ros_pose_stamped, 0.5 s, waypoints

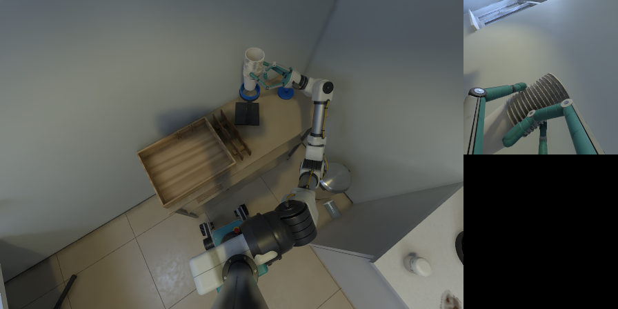R 647 -377 1167, 52 80 32, 64 -60 48, 79, tips 0 -38 199, -38 -22 122, -45 32 202. Base. Camera 112 -33 1778, 33 -14 -93, -41 -91 0
pose: {position: {x: 0.6465, y: -0.3768, z: 1.1670}, orientation: {x: -0.423, y: -0.403, z: -0.790, w: 0.188}}
gripper: {position: 0.0786}
thumb: {thumb_x: 0.0000, thumb_y: -0.0383, thumb_z: 0.1992}
index: {index_x: -0.0379, index_y: -0.0217, index_z: 0.1225}
middle: {middle_x: -0.0447, middle_y: 0.0322, middle_z: 0.2017}
base: {forward: 0.0000, left: 0.0000, turn_left: 0.000}

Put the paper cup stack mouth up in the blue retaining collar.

pose: {position: {x: 0.6436, y: -0.3744, z: 1.0793}, orientation: {x: -0.433, y: -0.414, z: -0.779, w: 0.184}}
gripper: {position: 0.0636}
thumb: {thumb_x: 0.0000, thumb_y: -0.0282, thumb_z: 0.1977}
index: {index_x: -0.0378, index_y: -0.0215, index_z: 0.1226}
middle: {middle_x: -0.0346, middle_y: 0.0194, middle_z: 0.2014}
base: {forward: 0.0000, left: -0.0001, turn_left: 0.000}
